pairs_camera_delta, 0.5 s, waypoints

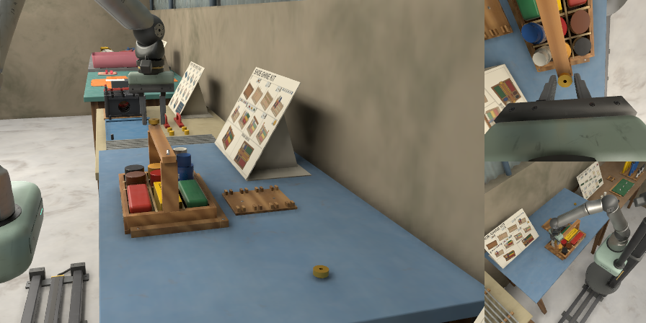R -228 -108 1295, 0 96 28, -99 4 -13, 35. Base. Camera 441, 0 -96 -28

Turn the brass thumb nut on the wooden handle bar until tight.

position x=+0 y=+0 z=+0 rotation rx=+0.0 ry=-57.6 rz=-17.0 | base forward=+0 left=+0 turn_left=+0.0
